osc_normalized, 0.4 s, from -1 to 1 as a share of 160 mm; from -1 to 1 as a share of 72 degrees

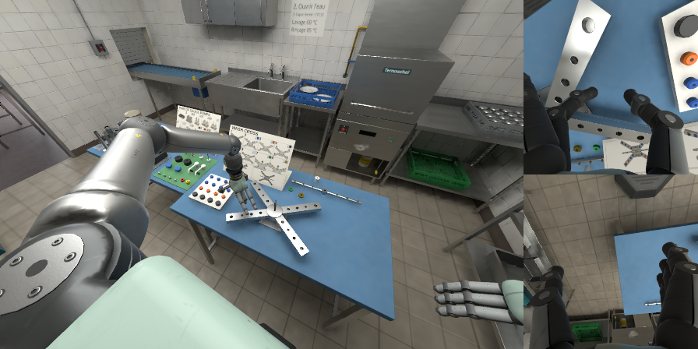R 397 -322 336, 0 0 -100, 0 100 0, 126, tips 0 -75 145, 23 74 147, 0 74 147, -23 74 147. L 542 406 105, -2 -7 -100, 41 91 -8, 35, tips 0 27 145, 23 -101 131, 0 -25 146, -23 -101 131. Base. Head 30 43. Camera 127 42 786, 63 37 -69, 50 -86 0

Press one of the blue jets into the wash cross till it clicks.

[-0.013, -0.018, -0.001, 0.002, -0.001, 0.000, -1.00, 0.000, 0.000, 0.000, 0.000, 0.000, 0.000, 0.000, 0.000, 0.000, 0.000, 0.000, 0.000, -0.012, -0.015, 0.012, 0.002, -0.001, 0.000, 0.45, 0.000, 0.000, 0.000, 0.000, 0.000, 0.000, 0.000, 0.000, 0.000, 0.000, 0.000, 0.000, 0.119, 0.079, 0.008, 0.000, 0.000]
